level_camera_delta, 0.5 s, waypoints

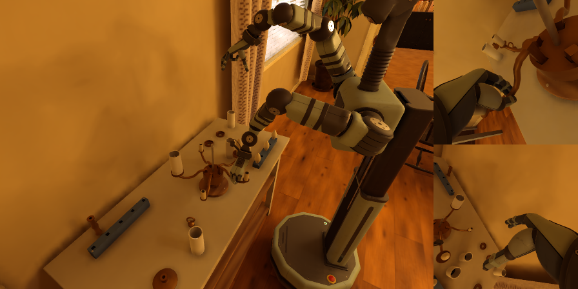R 69 311 938, 0 100 0, -96 0 27, 81, tips 13 -11 103, 20 89 104, 5 90 105, -9 34 55. L 72 756 736, 1 100 -1, 52 0 86, 7, tips 12 -29 104, 20 -48 105, 6 -48 105, -8 -36 47. Base. Camera 1642, -1 60 80, 100 2 0

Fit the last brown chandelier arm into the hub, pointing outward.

R500500500t500500500i500500500m500500500r500500501 L499503500500500500493t501486495i500505498m499508496r500500500 B500500500
